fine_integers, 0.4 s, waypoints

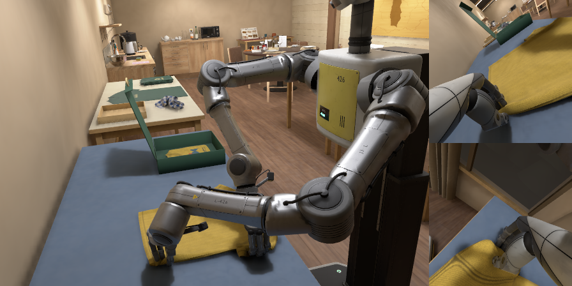R 453 178 19, 0 -10 -100, 3 99 -10, 18, tips 16 34 134, 24 69 135, 7 67 135, -11 65 131. L 714 146 18, 3 -10 -100, -23 97 -10, 13, tips 16 -34 134, 25 -63 136, 6 -64 135, -11 -62 132. Base. Camera 714 928 649, -19 -91 -36, -97 22 -7
45287,17812,1923,-514,-31354,1510,1778,1586,3412,13401,2447,6939,13486,655,6681,13491,-1123,6523,13139,71393,14592,1786,-3616,31021,-1536,1307,1584,-3407,13417,2489,-6293,13556,617,-6376,13504,-1103,-6165,13178,0,0,0

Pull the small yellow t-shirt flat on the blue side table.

45301,17475,1548,-514,-31353,1520,830,1716,3894,13401,2448,6459,13490,655,6042,13499,-1123,5717,13146,71326,14260,1560,-3616,31034,-1581,0,1718,-4123,13425,2500,-5417,13529,618,-5579,13516,-1102,-5204,13132,-10,4,-1
